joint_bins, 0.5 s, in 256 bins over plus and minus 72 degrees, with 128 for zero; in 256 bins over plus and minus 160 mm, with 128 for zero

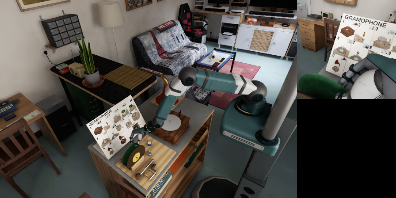R joints -32 67 91 -26 45, 593 380 157, 2 52 -85, 100 -4 0, 13, tips 15 32 124, 24 61 125, 6 60 126. Torso joints 925. Base. Camera -8 891 1107, 52 -60 -60, -79 -61 -7

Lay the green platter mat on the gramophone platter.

128 128 128 128 128 0 128 134 128 128 120 128 128 122 128 128 128 128 128
